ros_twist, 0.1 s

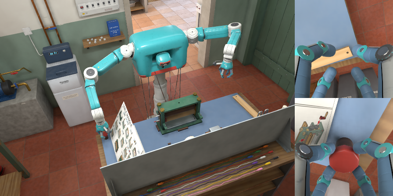R 432 -580 61, -2 1 -100, -42 -91 0, 38, tips 0 -25 123, 26 0 123, 0 26 124, -26 0 124. L 398 372 263, 0 0 -100, -90 -44 0, 35, tips 0 24 123, 24 0 123, 0 -25 123, -24 0 123. Base. Camera 1503 -507 1292, -72 18 -67, 31 95 -8

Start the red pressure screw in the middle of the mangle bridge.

right_twist: {linear: {x: 0.000, y: 0.000, z: 0.000}, angular: {x: 0.00, y: 0.00, z: 0.00}}
right_gripper: {position: 0.021}
right_thumb: {thumb_x: 0.000, thumb_y: 0.070, thumb_z: -0.028}
right_index: {index_x: -0.092, index_y: 0.000, index_z: -0.040}
right_middle: {middle_x: 0.000, middle_y: -0.097, middle_z: -0.037}
right_ring: {ring_x: 0.091, ring_y: 0.000, ring_z: -0.037}
left_twist: {linear: {x: 0.000, y: 0.000, z: 0.000}, angular: {x: 0.00, y: 0.00, z: 0.00}}
left_gripper: {position: 0.036}
left_thumb: {thumb_x: 0.000, thumb_y: 0.000, thumb_z: 0.000}
left_index: {index_x: 0.000, index_y: 0.000, index_z: 0.000}
left_middle: {middle_x: 0.000, middle_y: 0.000, middle_z: 0.000}
left_ring: {ring_x: 0.000, ring_y: 0.000, ring_z: 0.000}
cmd_vel: {linear: {x: 0.000, y: 0.000}, angular: {z: 0.00}}
